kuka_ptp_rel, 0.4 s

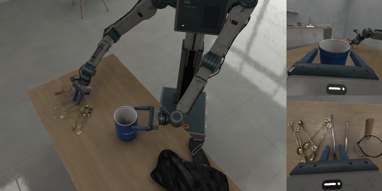R joints 8 49 84 28 -60 -147, 597 -667 17, 52 -34 -78, -55 -84 0, 30. L joints 63 -23 10 82 -62 -105, 747 -271 149, 8 -99 -8, -100 -8 0, 110. Torso joints 885. Camera 1478 -89 1222, -63 -12 -77, -18 98 -1

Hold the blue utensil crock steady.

R: PTP_REL {A1 0.28, A2 -0.12, A3 -0.35, A4 0.08, A5 -0.01, A6 -0.32}
L: PTP_REL {A1 2.10, A2 0.02, A3 -4.18, A4 1.94, A5 0.46, A6 -2.42}
